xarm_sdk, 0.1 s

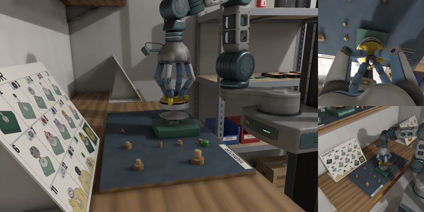R 460 -23 1015, 0 0 -100, -62 -78 0, 36, tips 0 -27 157, 27 0 157, 0 28 157, -27 0 157. Base. Camera 693 725 1154, -23 -94 -24, -97 24 -2
arm.set_servo_cartesian([460.5, -22.9, 1015.4, -179.9, -0.2, -38.6])
arm.set_gripper_position(191)
arm.move_thumb(0.0, -27.5, 156.7)
arm.move_index(27.5, 0.0, 157.1)
arm.move_middle(0.0, 27.5, 157.4)
arm.move_ring(-27.0, 0.0, 156.7)
base.move(0.0, 0.0, 0.0)

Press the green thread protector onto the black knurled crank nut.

arm.set_servo_cartesian([458.7, -16.9, 1035.8, -179.9, -0.2, -36.6])
arm.set_gripper_position(199)
arm.move_thumb(0.0, -28.2, 157.1)
arm.move_index(28.2, 0.0, 157.1)
arm.move_middle(0.0, 27.7, 157.3)
arm.move_ring(-27.6, 0.0, 157.1)
